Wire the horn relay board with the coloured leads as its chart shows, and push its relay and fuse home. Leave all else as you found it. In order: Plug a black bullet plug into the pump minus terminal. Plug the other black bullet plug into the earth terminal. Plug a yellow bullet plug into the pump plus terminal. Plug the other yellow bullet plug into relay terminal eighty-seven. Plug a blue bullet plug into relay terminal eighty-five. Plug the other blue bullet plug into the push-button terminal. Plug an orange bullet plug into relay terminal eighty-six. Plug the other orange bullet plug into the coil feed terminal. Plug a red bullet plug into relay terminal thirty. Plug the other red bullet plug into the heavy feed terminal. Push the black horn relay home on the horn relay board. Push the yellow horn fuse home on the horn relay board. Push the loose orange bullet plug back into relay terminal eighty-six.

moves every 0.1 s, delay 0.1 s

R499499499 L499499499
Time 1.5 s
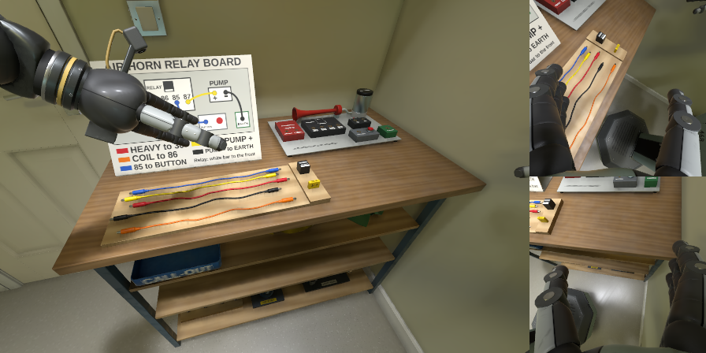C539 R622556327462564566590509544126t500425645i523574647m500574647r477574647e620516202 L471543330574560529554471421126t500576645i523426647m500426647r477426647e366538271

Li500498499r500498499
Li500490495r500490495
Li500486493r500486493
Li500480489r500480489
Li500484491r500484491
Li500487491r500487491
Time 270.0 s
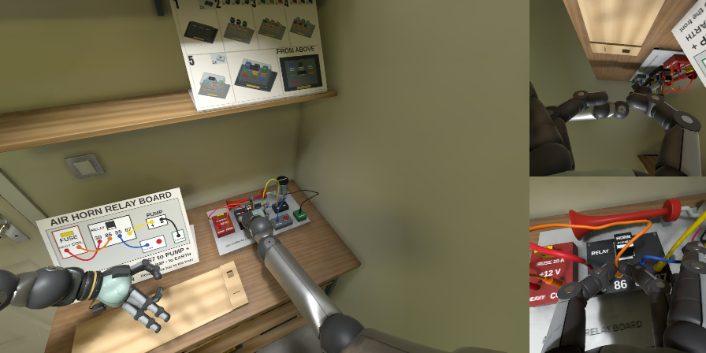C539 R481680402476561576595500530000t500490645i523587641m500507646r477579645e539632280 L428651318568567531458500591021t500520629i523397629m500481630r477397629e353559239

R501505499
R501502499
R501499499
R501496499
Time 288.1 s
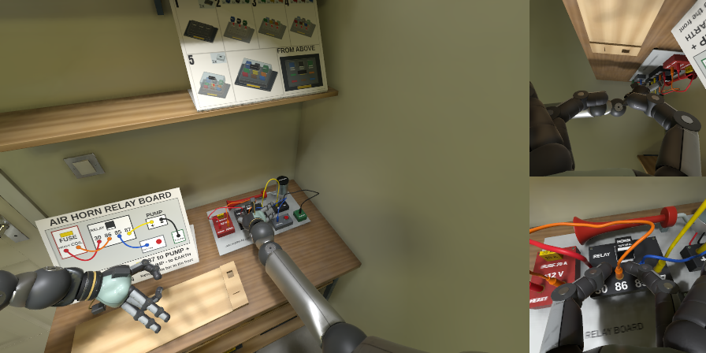C539 R481679401475554580596500529014t500483645i523602629m500515647r477603629e540634276 L428651318568567531458500591021t500520629i523397629m500481630r477397629e353559238

Rt500503499m500494498r500499501
Rt500500501m500499500r500499500
Rt500501500r500499500
Rr500501499
hold
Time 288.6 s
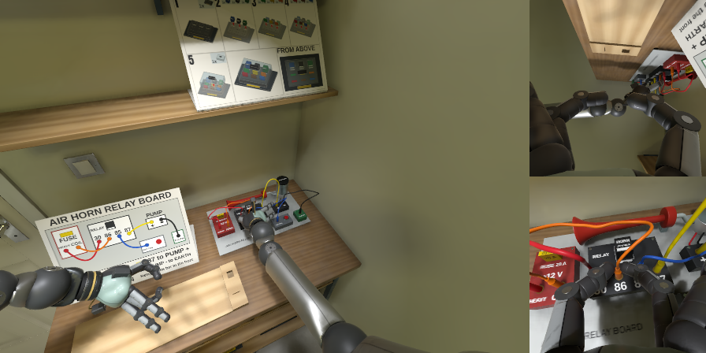C539 R482679401475555580596500529006t500487645i523602629m500511647r477601630e540634276 L428651318568567531458500591021t500520629i523397629m500481630r477397629e353559238

Rr500501500
hold
hold
R501501499
R501502499
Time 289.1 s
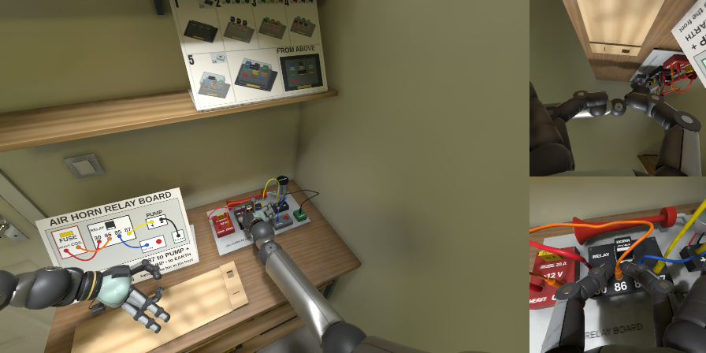C539 R482679401475555580596500529006t500488645i523602629m500511647r477603629e540634276 L428651318568567531458500591021t500520629i523397629m500481630r477397629e353559238

R501501499
R501501499
Rm500499500
hold
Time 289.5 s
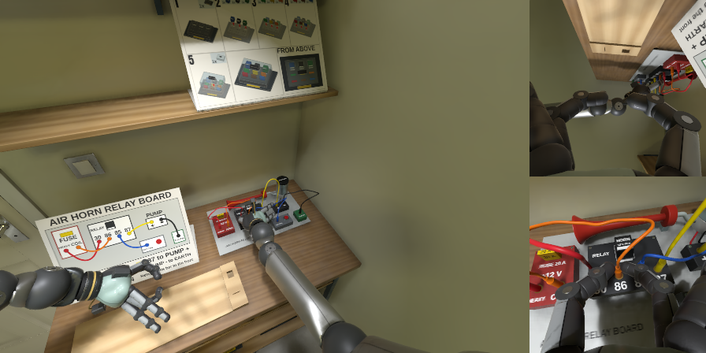C539 R481680401475554580596500529006t500488645i523602629m500511647r477603629e540634276 L428651318568567531458500591021t500520629i523397629m500481630r477397629e353559238

hold
Rm500499499
Rt500501500
R502500499
R502501499
R502502499
R502503499
R502504499
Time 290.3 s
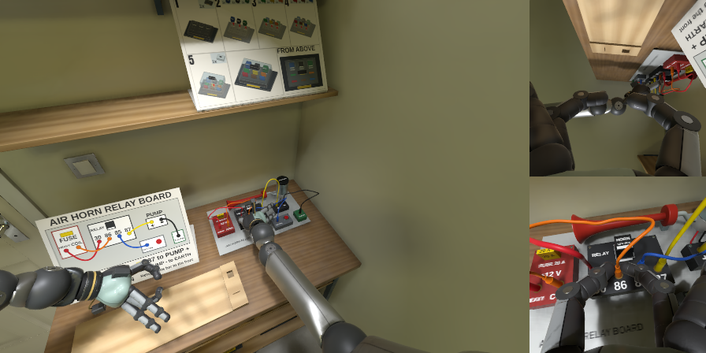C539 R482680401475554580596500529005t500488645i523602629m500511646r477603629e540634276 L428651318568567531458500591021t500520629i523397629m500481630r477397629e353559238

R501505499m500498500
R501504500
Rt500502500m500497500
R501500500
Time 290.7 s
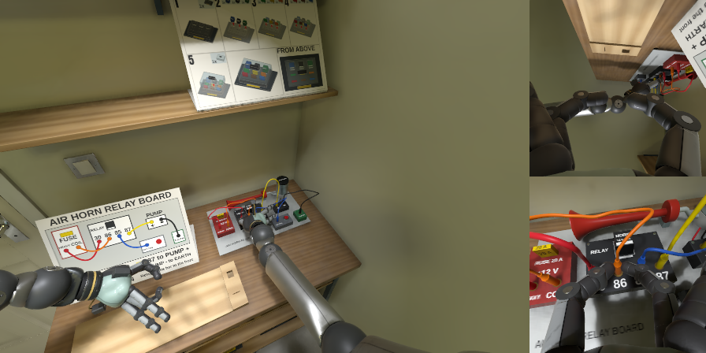C539 R482682401475555580596500529006t500487645i523602629m500512647r477603629e539634277 L428651318568567531458500591021t500520629i523397629m500481630r477397629e353559238

Rm500497499
hold
Rt500502499
Rm500497499
Rt500499499m500500499
Rt500497499m500502499
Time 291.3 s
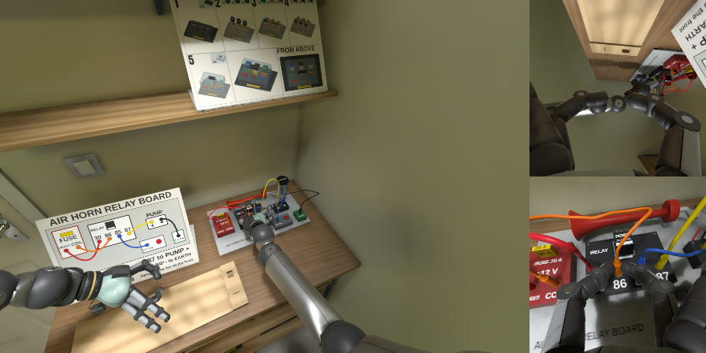C539 R482682401475554580596500529005t500488645i523602629m500511647r477603629e539634277 L428651318568567531458500591021t500520629i523397629m500481630r477397629e353559238

Rt500496499m500503499
Rt500496499
Rt500498500m500502500
hold
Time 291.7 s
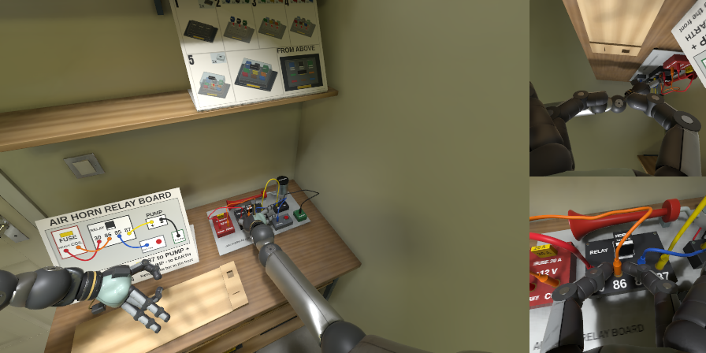C539 R482682401475555580596500529012t500484644i523602629m500514646r477603629e539634277 L428651318568567531458500591021t500520629i523397629m500481630r477397629e353559238

R501499499499499499500
R500498499498499498500
R500497501495499497500
R499496502492498495500
R499496502493498495500t500499501
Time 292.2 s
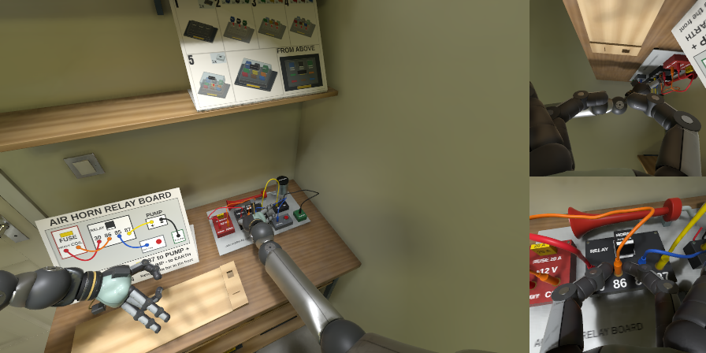C539 R481682401476558577595499531012t500484644i523602629m500514646r477603629e539633278 L428651318568567531458500591021t500520629i523397629m500481630r477397629e353559238

hold
hold
R501499499
R501499499
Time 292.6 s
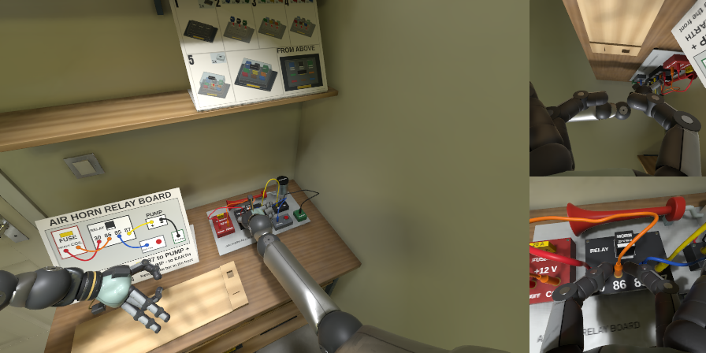C539 R481681402477564573594496533012t500484645i523602629m500514646r477603629e538632281 L428651318568567531458500591021t500520629i523397629m500481630r477397629e353559238

Rt500503500m500498500
Rt500505500m500496500
R501499500t500505500
Rt500505500m500501500
Rt500505498m500493497
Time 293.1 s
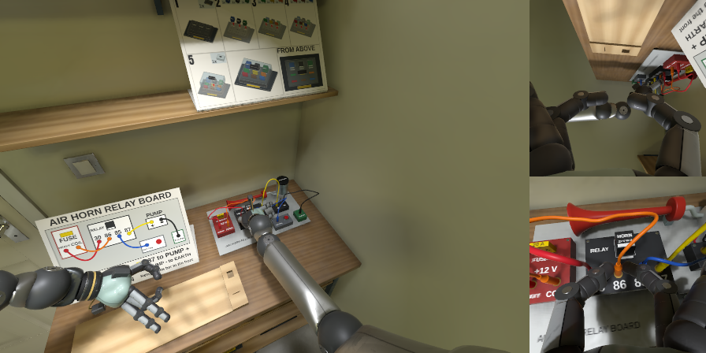C539 R481681402477564573594496533008t500487645i523602629m500513647r477603629e538632281 L428651318568567531458500591021t500520629i523397629m500481630r477397629e353559238

Rt500514493i500495504m500478489r500497503
Rt500521488i500494505m500465480r500494505
Rt500523486i500494505m500464477r500492506
Rt500523487i500494505m500464478r500493505
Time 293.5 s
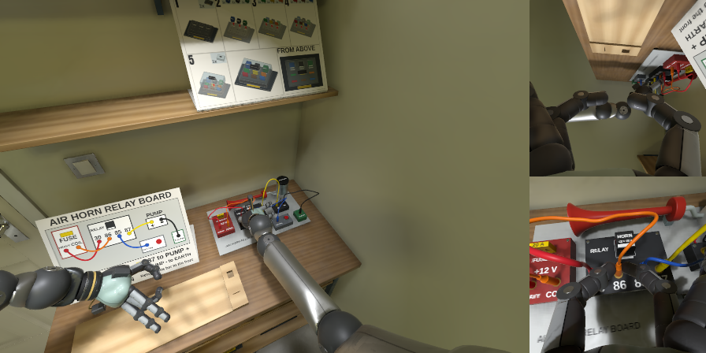C539 R481682402477564573594496533005t500489644i523599632m500512646r477600631e538632281 L428651318568567531458500591021t500520629i523397629m500481630r477397629e353559238

Ri500494505r500494505
Rt500518491i500493505m500472485r500493504
Rt500512495i500493504m500480491r500493504
Rt500510496i500493504m500483493
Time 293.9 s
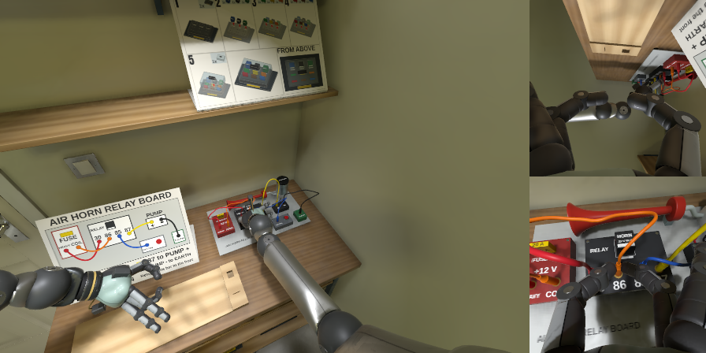C539 R481682402477564573594496533004t500490644i523592637m500511646r477593637e538632281 L428651318568567531458500591021t500520629i523397629m500481630r477397629e353559238

Ri500493504
Ri500493504r500504498
R501500499502499500500t500511495i500493504
R501500498504499500500
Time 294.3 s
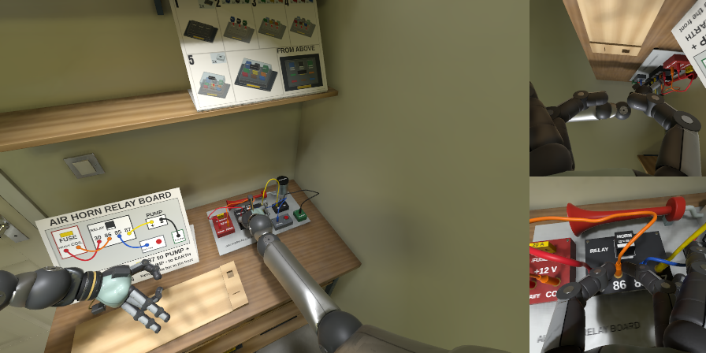C539 R481681402477564573594496533005t500489645i523584642m500512646r477583644e538632281 L428651318568567531458500591021t500520629i523397629m500481630r477397629e353559238

R501500497505500499500
R501501497506500499500
R501502498
R501503498502500500500
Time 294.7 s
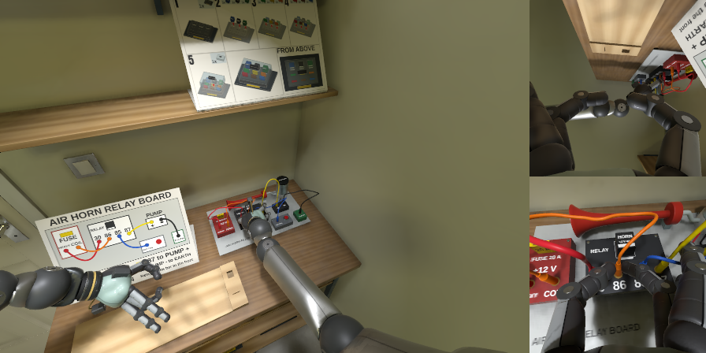C539 R481682401477559578594493533005t500489645i523579645m500512646r477586642e539633279 L428651318568567531458500591021t500520629i523397629m500481630r477397629e353559238

R501504499t500514493m500478489
R501506499t500516492m500475487
R502507499t500519490m500471484
R502507499t500521489m500468482
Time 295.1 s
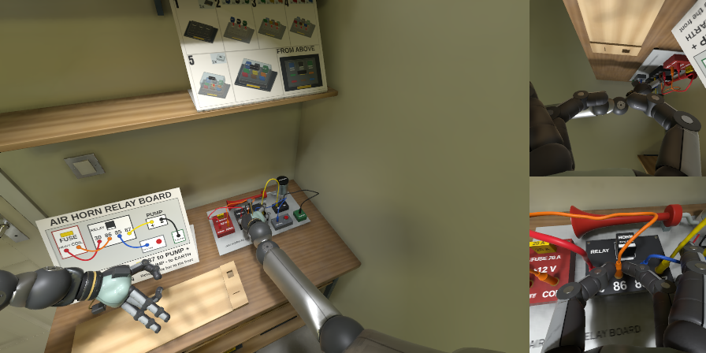C539 R481682402477557579594492533004t500489644i523579645m500511646r477586642e539633279 L428651318568567531458500591021t500520629i523397629m500481630r477397629e353559238

R502508498t500523488m500465479
R502507498t500523487m500464478
hold
hold
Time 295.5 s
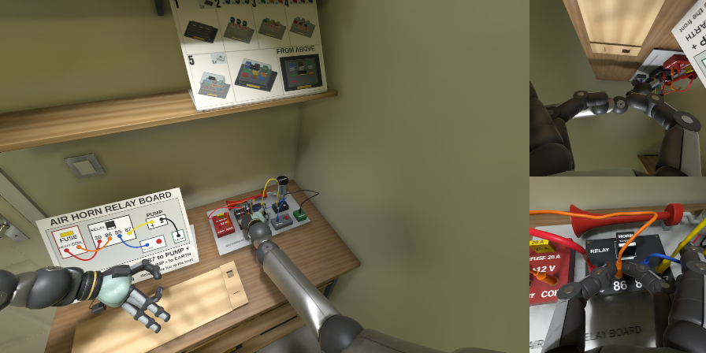C539 R481683402477557579594492533003t500490644i523579645m500511646r477586642e539633280 L428651318568567531458500591021t500520629i523397629m500481630r477397629e353559238

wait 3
R503506497
R503507497
hold
R502508498
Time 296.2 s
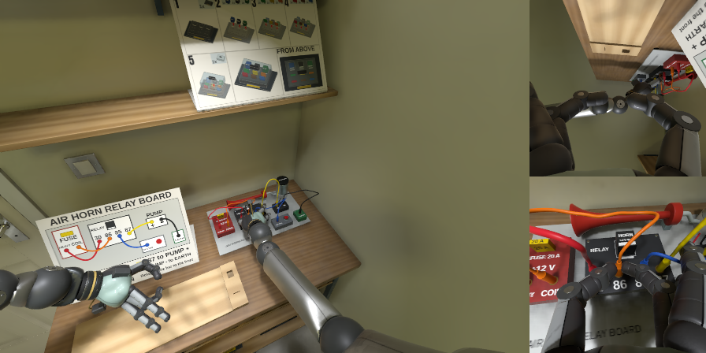C539 R481683402477557579594492533003t500490644i523579645m500511646r477586642e539633279 L428651318568567531458500591021t500520629i523397629m500481630r477397629e353559238

hold
R503509498
hold
hold
R502505499
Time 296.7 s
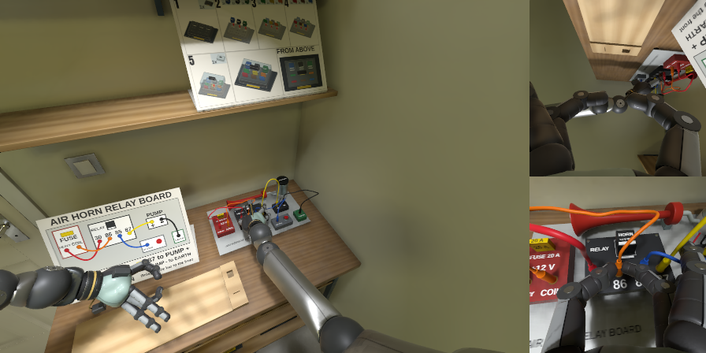C539 R481683402477556579594492533002t500491643i523579645m500511646r477586642e539633279 L428651319568567531458500591021t500520629i523397629m500481630r477397629e353559239

R501503499
R501501500
R500499500
R500498500
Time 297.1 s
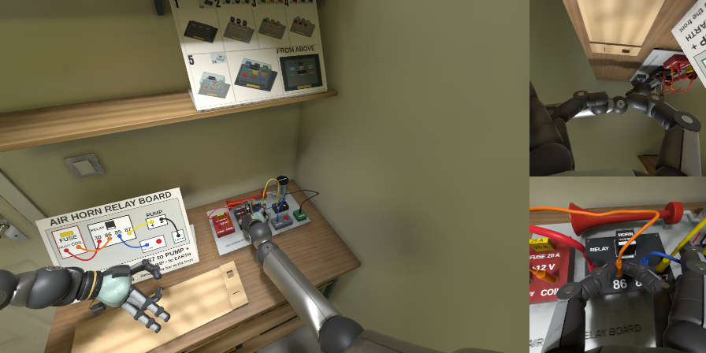C539 R481683401477557579594492533002t500491643i523579645m500511646r477586642e539633279 L428651318568567531458500591021t500520629i523397629m500481630r477397629e353559238

R501497500
hold
Rt500520489m500467480
Rt500516492i500499500m500472485
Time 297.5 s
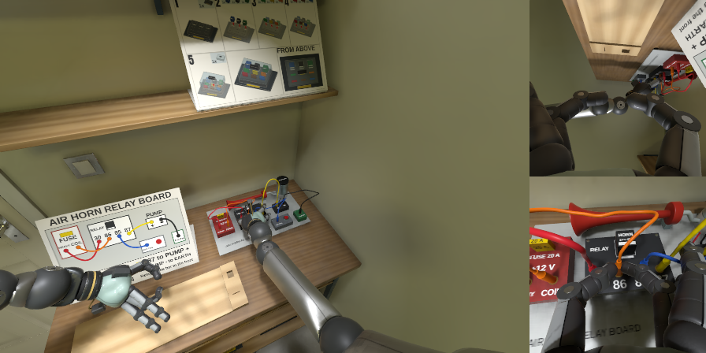C539 R481683401477558578594492533002t500491644i523579645m500511646r477586642e539633279 L428651318568567531458500591021t500520629i523397629m500481630r477397629e353559238

Rt500515492m500474486
Rt500512494m500478489
Rt500508496i500506497m500484493r500504497
R500499499t500500499i500516491m500495498r500508494
Rt500494501i500519489m500503500r500515489
Rt500494501i500517488m500504501r500514490
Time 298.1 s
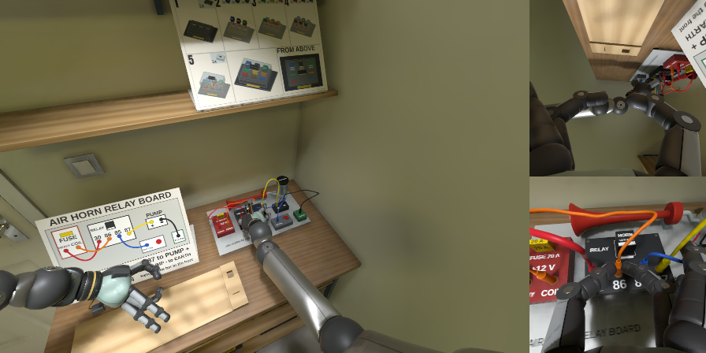C539 R481683401477558578594492533004t500489644i523584642m500511646r477587641e539633279 L428651318568567531458500591021t500520629i523397629m500481630r477397629e353559237

Rt500494501i500511491m500504500
Rt500494501i500507494r500504497
R501500499m500501500r500504496
Rt500495501
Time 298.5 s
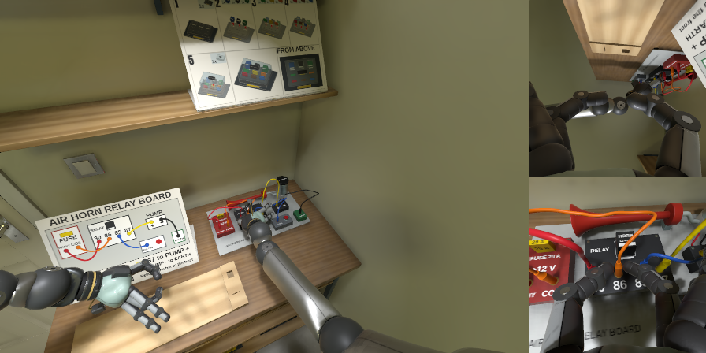C539 R481682401477558579594492533012t500485644i523601631m500515646r477600632e539633279 L428651318568567531458500591021t500520629i523397629m500481630r477397629e353559238

Rm500499500r500503497
R501499496
R502497493t500496501e505501498
R504495489
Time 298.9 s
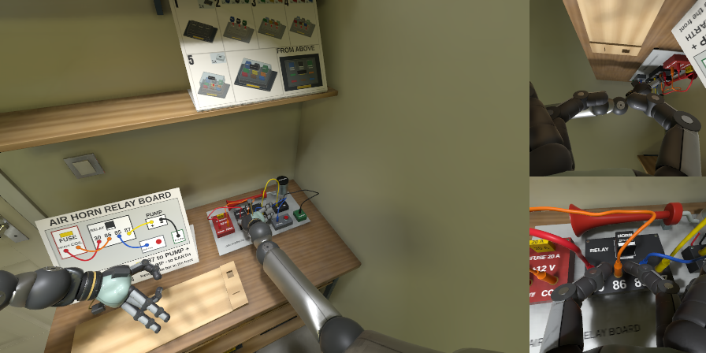C539 R481682401477558579594493533014t500483645i523603629m500515646r477599632e539633278 L428651318568567531458500591021t500520629i523397629m500481630r477397629e353559238

R505493486t500497501r500504496
R502488481t500499500
R499485479t500502500
R499490486
